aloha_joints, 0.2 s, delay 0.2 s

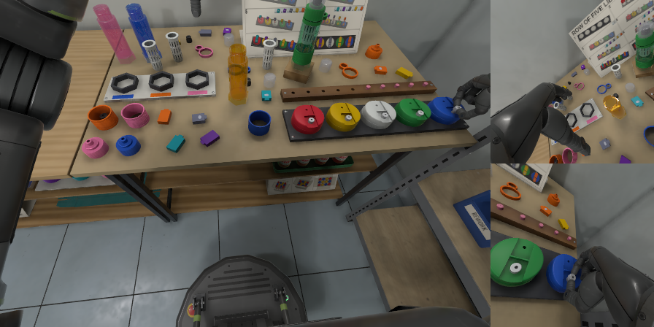R joints 78 90 -68 85 78 -50 18, 495 -628 844, 6 -2 -100, 94 -34 6, 3, tips 18 33 106, 19 59 108, 6 45 65, -10 42 58, -22 41 53. L joints 104 6 -47 74 44 -111 46, 604 26 1077, 0 0 -100, -100 0 0, 96, tips 15 12 123, 21 -106 124, 4 -106 125, -13 -107 122, -28 -104 102. Torso joints 170. Base. Camera 159 -11 1233, 50 -7 -86, -10 -99 2
[1.811, 0.102, -0.820, 1.299, 0.765, -1.938, 0.807, 1.00, 0.015, 0.012, 0.123, 0.021, -0.106, 0.124, 0.004, -0.106, 0.125, -0.013, -0.107, 0.122, -0.028, -0.104, 0.102, 1.356, 1.578, -1.192, 1.479, 1.365, -0.868, 0.322, 0.04, 0.018, 0.033, 0.106, 0.019, 0.059, 0.108, 0.006, 0.045, 0.065, -0.010, 0.042, 0.058, -0.022, 0.041, 0.053, 0.170, 0.000, 0.000, 0.000]

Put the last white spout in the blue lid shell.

[1.811, 0.101, -0.820, 1.299, 0.765, -1.938, 0.807, 1.00, 0.015, 0.012, 0.123, 0.021, -0.106, 0.124, 0.004, -0.106, 0.125, -0.013, -0.107, 0.122, -0.028, -0.104, 0.102, 1.347, 1.577, -1.198, 1.478, 1.363, -0.855, 0.326, 0.01, 0.018, 0.034, 0.105, 0.019, 0.055, 0.106, 0.006, 0.045, 0.065, -0.010, 0.042, 0.058, -0.021, 0.040, 0.053, 0.170, 0.000, 0.000, 0.000]
